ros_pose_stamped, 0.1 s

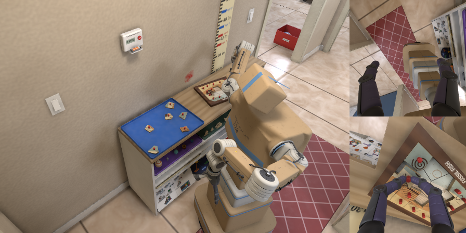R -223 -681 61, 0 -1 -100, 68 73 0, 7, tips 0 -11 146, 0 13 146. L 366 161 182, 1 0 -100, 0 -100 0, 126, tips 0 75 146, 0 -74 147. Base. Camera 740 697 1286, -24 -67 -70, -95 32 1
right_pose: {position: {x: -0.2235, y: -0.6815, z: 0.0612}, orientation: {x: 0.367, y: 0.930, z: -0.002, w: 0.003}}
right_gripper: {position: 0.0073}
right_thumb: {thumb_x: 0.0000, thumb_y: -0.0106, thumb_z: 0.1463}
right_index: {index_x: 0.0000, index_y: 0.0133, index_z: 0.1464}
left_pose: {position: {x: 0.3657, y: 0.1610, z: 0.1821}, orientation: {x: 1.000, y: -0.001, z: 0.003, w: 0.001}}
left_gripper: {position: 0.1261}
left_thumb: {thumb_x: 0.0000, thumb_y: 0.0745, thumb_z: 0.1460}
left_index: {index_x: 0.0000, index_y: -0.0740, index_z: 0.1466}
base: {forward: 0.0000, left: 0.0000, turn_left: 0.000}

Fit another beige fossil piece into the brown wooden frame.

right_pose: {position: {x: -0.2246, y: -0.6810, z: 0.0535}, orientation: {x: 0.367, y: 0.930, z: -0.002, w: 0.003}}
right_gripper: {position: 0.0000}
right_thumb: {thumb_x: 0.0000, thumb_y: -0.0055, thumb_z: 0.1443}
right_index: {index_x: 0.0000, index_y: 0.0052, index_z: 0.1435}
left_pose: {position: {x: 0.3655, y: 0.1609, z: 0.1822}, orientation: {x: 1.000, y: -0.001, z: 0.003, w: 0.001}}
base: {forward: -0.0001, left: -0.0001, turn_left: 0.000}
